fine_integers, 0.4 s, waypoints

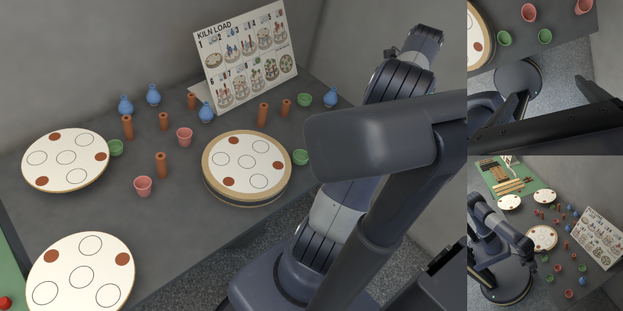R 234 -409 272, 0 0 -100, 0 -100 0, 110. Base. Camera -128 441 974, 50 -43 -75, -58 -81 7
23446,-40940,27179,-31396,0,14,11000,0,0,0

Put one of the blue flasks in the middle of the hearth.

23468,-40920,27191,-31413,0,2,11000,3916,-5269,339
